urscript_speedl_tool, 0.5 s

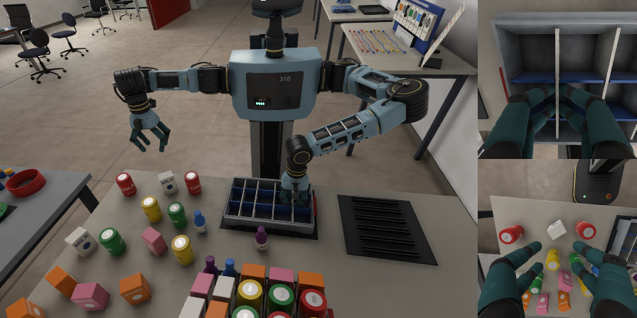R -313 472 635, 0 100 0, 100 0 -9, 45, tips 19 -30 131, 19 31 131, -19 31 131, -19 -31 131. L 143 656 527, 1 100 -1, -98 1 18, 0, tips 18 7 130, 19 -7 130, -19 -7 131, -19 7 130. Base. Camera 703, -4 66 75, 100 6 0

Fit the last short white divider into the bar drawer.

speedl(in_tool([0.000, 0.000, 0.000, 0.00, 0.00, 0.00]), a=5) # right
rq_move(145) # right
set_thumb([0.000, -0.004, 0.000]) # right
set_index([0.000, 0.003, 0.000]) # right
set_middle([0.000, 0.003, 0.000]) # right
set_ring([0.000, -0.003, 0.000]) # right
speedl(in_tool([0.001, -0.001, 0.000, 0.00, 0.00, 0.00]), a=5) # left
rq_move(226) # left
set_thumb([0.000, 0.058, 0.024]) # left
set_index([0.000, -0.079, 0.044]) # left
set_middle([0.000, -0.080, 0.044]) # left
set_ring([0.000, 0.076, 0.044]) # left
set_base([0.000, 0.000, 0.000])
